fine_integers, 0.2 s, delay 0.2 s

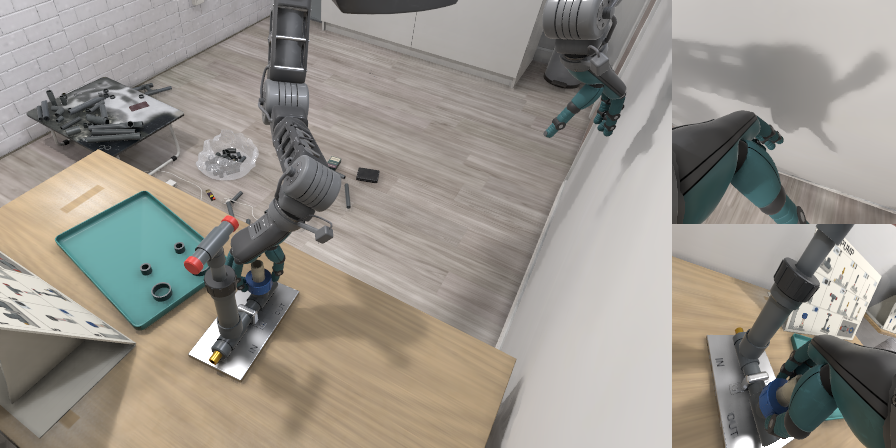R 540 -456 79, -1 0 -100, 0 -100 0, 41, tips 16 17 125, 24 73 126, 6 73 125, -10 43 56. L 557 129 317, -3 -6 -100, -8 -100 6, 96, tips 15 12 123, 21 -106 124, 4 -106 125, -13 -107 122. Base. Camera 1078 -514 766, -66 25 -71, 31 95 5
54016,-45619,7889,31388,-64,-89,4102,1621,1729,12452,2410,7333,12550,649,7329,12507,-1013,4294,5623,55690,12858,31686,30801,-1216,-353,9600,1504,1199,12309,2112,-10567,12423,397,-10620,12530,-1255,-10689,12155,0,0,0

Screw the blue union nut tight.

53993,-45778,7896,30959,5294,-96,6029,1558,759,12447,2404,8427,12541,648,8332,12492,-1013,4044,6123,55644,12834,31658,30798,-1214,-361,9600,1503,1198,12309,2111,-10566,12423,396,-10620,12530,-1255,-10689,12155,-3,7,-2
